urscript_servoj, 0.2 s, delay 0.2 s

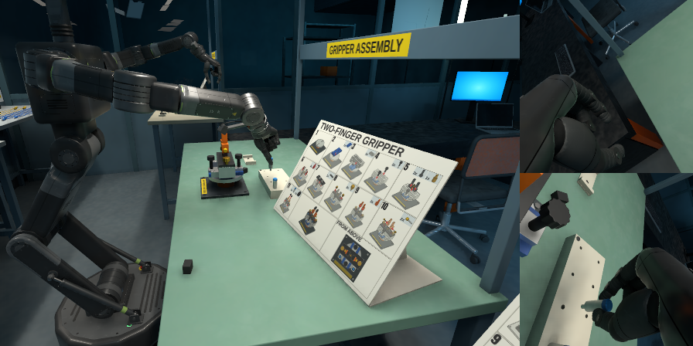R joints 81 40 -92 54 122 -47 -85, 649 -273 111, 37 -8 -93, 24 97 0, 1, tips 15 36 124, 16 59 125, 7 45 63, -10 41 57, -22 41 52. L joints 114 72 -99 93 84 -69 23, 510 425 326, 0 1 -100, -100 0 0, 17, tips 15 -24 124, 16 -69 126, 7 -43 74, -10 -40 66, -21 -39 60. Torso joints 370. Base. Camera 422 -1213 429, 19 92 -35, 98 -20 0
servoj([1.4073, 0.6932, -1.6120, 0.9420, 2.1206, -0.8187, -1.4841]) # right
rq_move(252) # right
set_thumb([0.015, 0.036, 0.124]) # right
set_index([0.016, 0.059, 0.125]) # right
set_middle([0.007, 0.045, 0.063]) # right
set_ring([-0.010, 0.041, 0.057]) # right
set_little([-0.022, 0.041, 0.052]) # right
servoj([1.9957, 1.2532, -1.7266, 1.6259, 1.4671, -1.2046, 0.3955]) # left
rq_move(210) # left
set_thumb([0.015, -0.024, 0.124]) # left
set_index([0.016, -0.069, 0.126]) # left
set_middle([0.007, -0.043, 0.074]) # left
set_ring([-0.010, -0.040, 0.066]) # left
set_little([-0.021, -0.039, 0.060]) # left
set_torso([0.370])
set_base([0.000, 0.000, 0.0000])

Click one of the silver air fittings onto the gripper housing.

servoj([1.5371, 0.8512, -1.5831, 1.1902, 2.1141, -0.9771, -1.4478]) # right
rq_move(255) # right
set_thumb([0.016, 0.049, 0.120]) # right
set_index([0.017, 0.046, 0.121]) # right
set_ring([-0.010, 0.043, 0.055]) # right
set_little([-0.022, 0.042, 0.050]) # right
servoj([1.9965, 1.2536, -1.7262, 1.6262, 1.4674, -1.2056, 0.3954]) # left
rq_move(211) # left
set_thumb([0.016, -0.024, 0.124]) # left
set_middle([0.007, -0.043, 0.073]) # left
set_ring([-0.010, -0.040, 0.065]) # left
set_base([0.000, 0.000, -0.0001])
